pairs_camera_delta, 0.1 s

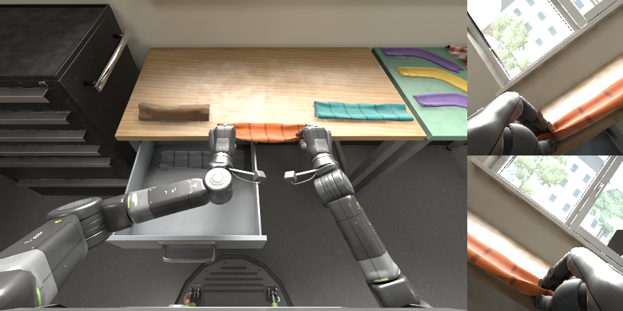R 219 -63 678, -6 -20 98, 0 -98 -20, 0, tips 15 37 126, 22 50 126, 4 53 127, -13 48 122, -28 49 109. L -10 -65 678, 5 -20 98, 0 98 20, 0, tips 16 -37 125, 23 -52 126, 5 -51 127, -13 -48 122, -28 -49 109. Base. Head 0 52. Camera 1323, 0 -55 -83

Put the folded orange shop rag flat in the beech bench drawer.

R: position x=-1 y=-2 z=-1 rotation rx=-0.3 ry=+0.0 rz=+0.0 thumb thumb_x=+2 thumb_y=+23 thumb_z=-8 index index_x=-2 index_y=-12 index_z=-5 middle middle_x=+0 middle_y=-9 middle_z=-4 ring ring_x=+0 ring_y=-1 ring_z=+0 little little_x=+0 little_y=+0 little_z=+0 | L: position x=+1 y=-1 z=-1 rotation rx=-0.3 ry=+0.0 rz=+0.0 thumb thumb_x=+1 thumb_y=-22 thumb_z=-8 index index_x=-3 index_y=+12 index_z=-5 middle middle_x=+0 middle_y=+8 middle_z=-4 ring ring_x=+0 ring_y=+1 ring_z=+0 little little_x=+0 little_y=+0 little_z=-1 | head pan=-0.1 tilt=+0.0
